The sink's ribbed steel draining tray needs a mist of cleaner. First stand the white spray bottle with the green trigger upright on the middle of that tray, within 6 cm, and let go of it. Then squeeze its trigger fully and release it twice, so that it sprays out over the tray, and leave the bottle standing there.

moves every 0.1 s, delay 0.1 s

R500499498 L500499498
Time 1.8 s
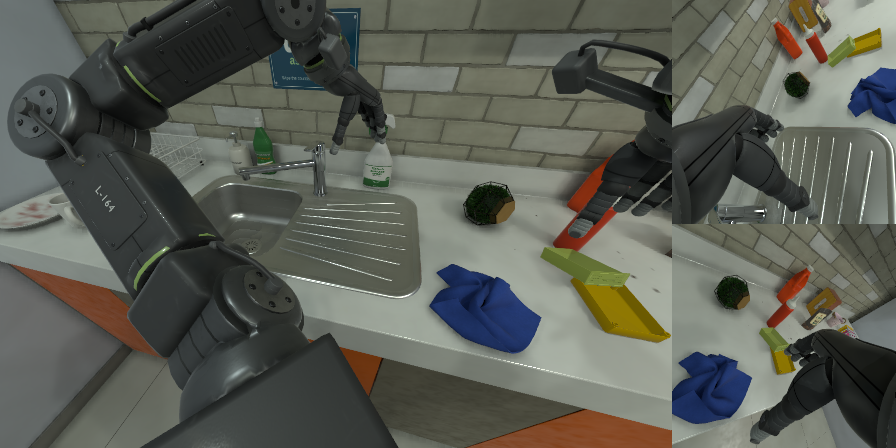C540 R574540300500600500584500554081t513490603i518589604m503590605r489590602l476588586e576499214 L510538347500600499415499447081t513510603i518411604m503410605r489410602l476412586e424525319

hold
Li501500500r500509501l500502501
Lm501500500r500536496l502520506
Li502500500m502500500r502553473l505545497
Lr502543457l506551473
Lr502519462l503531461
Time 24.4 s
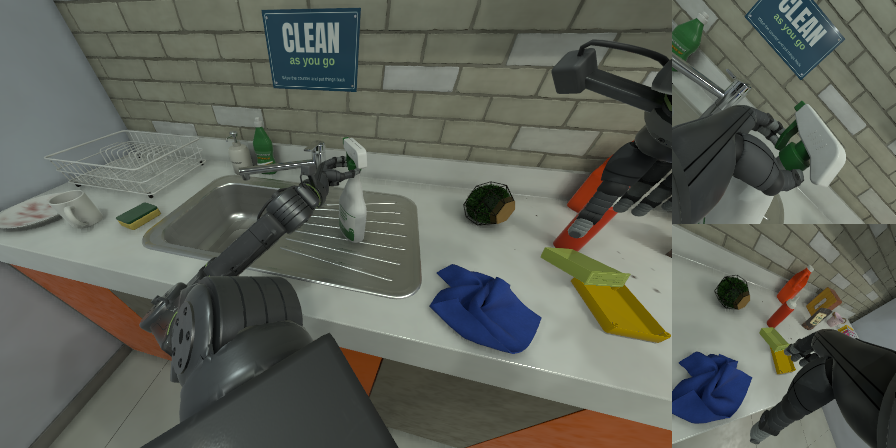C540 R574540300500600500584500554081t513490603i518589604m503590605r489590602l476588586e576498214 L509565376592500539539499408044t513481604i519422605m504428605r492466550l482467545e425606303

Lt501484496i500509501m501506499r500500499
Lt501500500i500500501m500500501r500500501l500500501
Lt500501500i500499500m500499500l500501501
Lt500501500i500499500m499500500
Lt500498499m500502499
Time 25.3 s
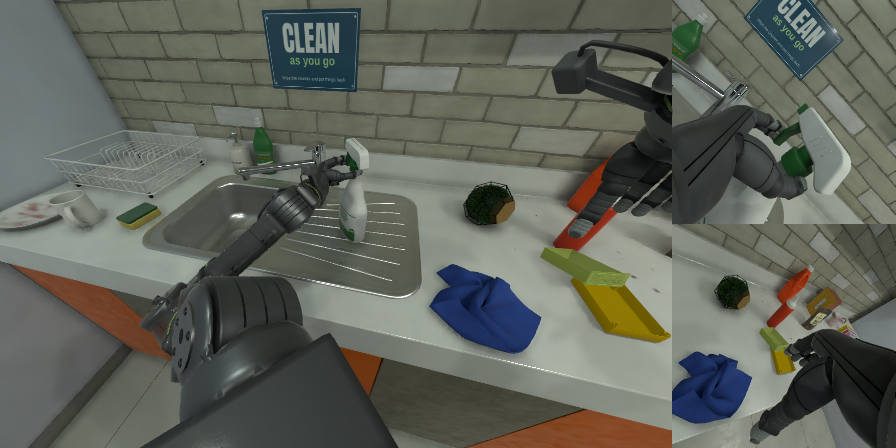C540 R574540300500600500584500553081t513490603i518589604m503590605r489590602l476588586e576498214 L509564376592499539539500408065t513492605i519413605m505418605r492466551l482467546e425606303

Lt500512499i501498500m500491500r499500503l500500503
Lt500503500m500496500
Lt500499501m500502500r500500502
Li501502501m500505500l500500501
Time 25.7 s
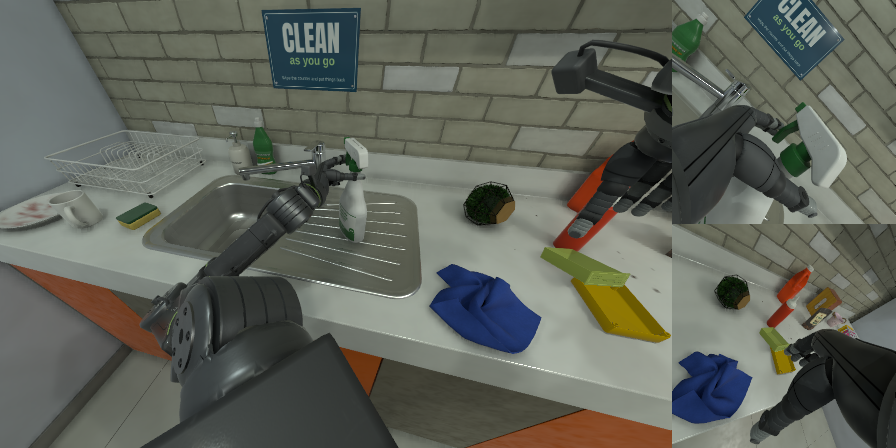C540 R574540300500600500584500554081t513490603i518589604m503590605r489590602l476588586e576498214 L509565376592499539539500408081t512509604i519409604m505407605r491466554l482467549e425606303

Lm500506500
hold
Li501503501
Lm500502500
hold
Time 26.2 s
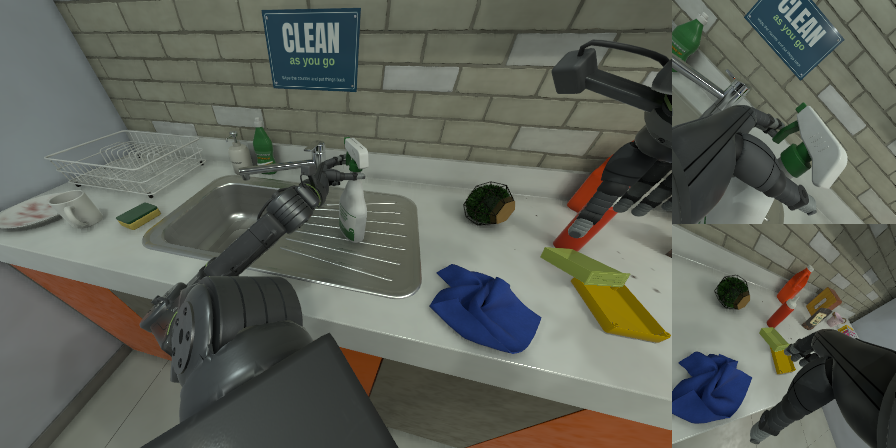C540 R574540300500600500584500554081t513490603i518589604m503590605r489590602l476588586e576498214 L509565376592499539539500408081t512507604i520410604m505413605r492466555l482467550e425606303

L498499498t500502499m501499500
L489498499t500503499m501497500
L477498499t500503499
L462496498i500501500m500498500
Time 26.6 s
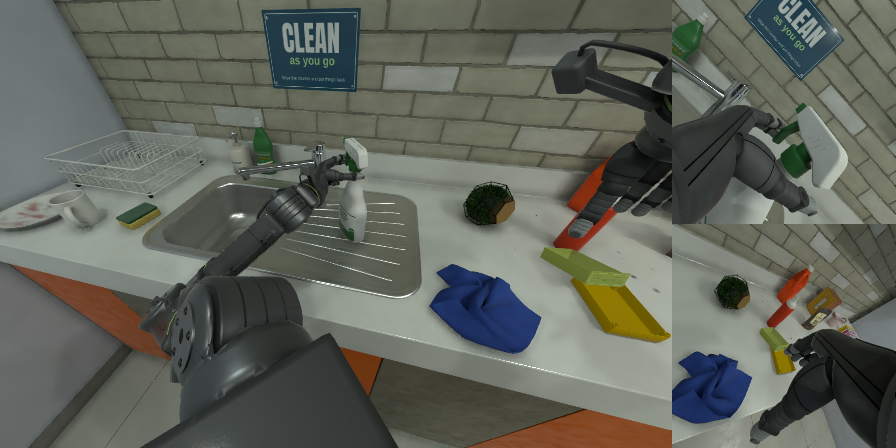C540 R574540300500600500584500554081t513490603i518589604m503590605r489590602l476588586e575498214 L508564376592499539539500408081t513509604i521411604m506412605r492466555l482467550e424605303

L450495498i499500500
L442494497i499499500e470478455
L442493497e476480457
L459493497e486488470
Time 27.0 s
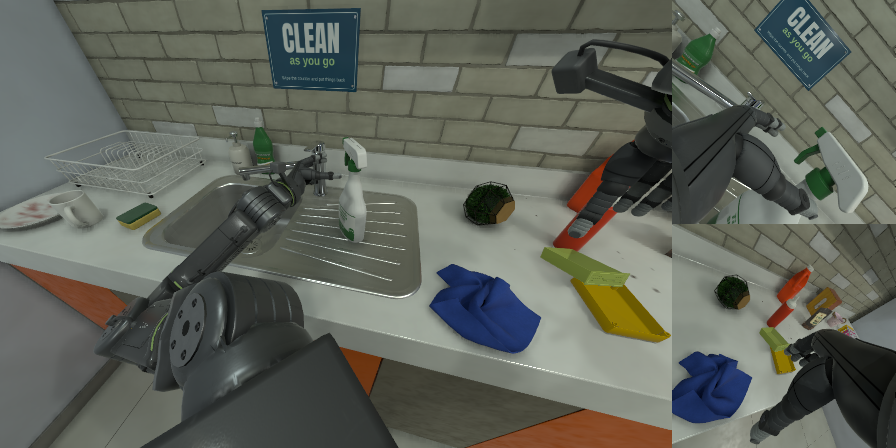C540 R574540300500600500584500554081t513490603i518589604m503590605r489590602l476588586e576498214 L493563376592500539539500408081t512510603i520411604m506410605r492466555l482467550e416600291

L479495498e495495485
Le499499495
hold
hold
